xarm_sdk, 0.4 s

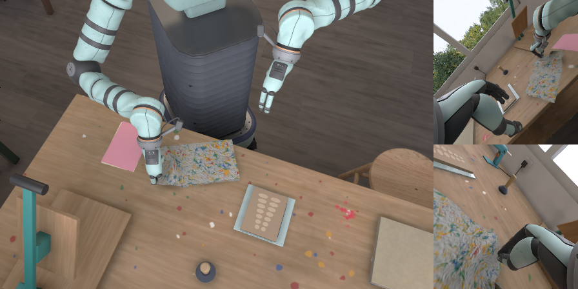R 472 -352 28, -3 2 -100, 91 -42 -4, 0, tips 11 34 103, 15 40 105, 3 42 103. L 471 -30 212, 0 0 -100, -71 71 0, 48, tips 12 -9 104, 18 -69 105, 3 -70 105. Camera 888 -377 968, -41 20 -89, 42 91 1
right.set_servo_cartesian([472.0, -352.0, 27.7, -178.0, -0.1, 65.0])
right.set_gripper_position(0)
right.move_thumb(10.7, 34.3, 102.7)
right.move_index(14.7, 40.4, 104.7)
right.move_middle(3.4, 42.1, 103.0)
left.set_servo_cartesian([470.7, -29.8, 212.1, -179.9, -0.3, -135.0])
left.set_gripper_position(503)
left.move_thumb(12.3, -9.4, 104.3)
left.move_index(18.2, -69.3, 104.9)
left.move_middle(3.2, -70.1, 105.4)

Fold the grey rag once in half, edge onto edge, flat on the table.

right.set_servo_cartesian([461.1, -346.5, 52.1, -180.0, -0.2, 64.7])
right.move_thumb(14.1, 45.7, 98.8)
right.move_index(16.2, 30.5, 100.6)
right.move_middle(3.6, 40.8, 102.3)
left.set_servo_cartesian([470.4, -29.7, 212.1, -179.9, -0.2, -135.0])
left.move_thumb(12.3, -8.9, 105.1)
left.move_index(18.4, -69.9, 105.6)
left.move_middle(3.1, -70.4, 105.3)
